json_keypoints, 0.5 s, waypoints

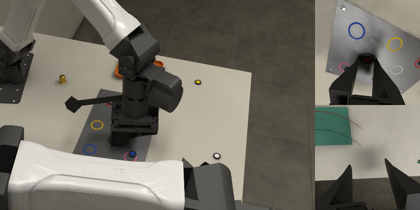R 399 -295 128, -4 6 -100, 2 100 6, 75. L 330 97 14, 1 0 -100, -1 100 0, 33. Camera 359 -603 804, 6 71 -70, 100 -1 8
{"right": {"points": [404.6, -302.3, 247.4, 398.4, -342.7, 124.9, 400.0, -247.9, 130.4]}, "left": {"points": [328.8, 98.1, 134.1, 329.7, 124.1, 13.9, 330.0, 70.8, 14.2]}}

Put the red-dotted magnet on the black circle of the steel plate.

{"right": {"points": [404.5, -302.2, 247.3, 398.4, -342.6, 124.9, 399.9, -247.8, 130.4]}, "left": {"points": [339.1, 90.4, 147.8, 342.9, 114.6, 27.4, 343.1, 61.3, 28.5]}}
